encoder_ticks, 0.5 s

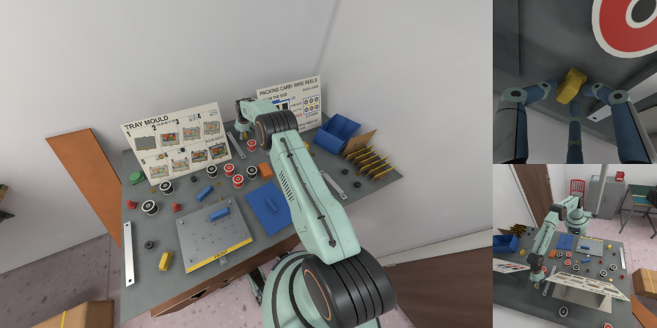R joints 8 63 47 -1 43 -95, 740 -120 848, 33 -8 -94, 6 100 -7, 37, tips 0 -39 147, 19 11 146, -17 10 147. Torso joints 278. Base. Head -25 52. Camera 41 178 1521, 56 -26 -79, -42 -91 0
2142,2765,2581,2033,2537,971,37,0,-39,147,19,11,146,-17,10,147,278,0,0,2048,1764,2639

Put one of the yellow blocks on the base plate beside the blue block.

2143,2765,2581,2033,2536,971,25,0,-30,148,14,8,147,-12,6,147,278,0,0,2048,1764,2638
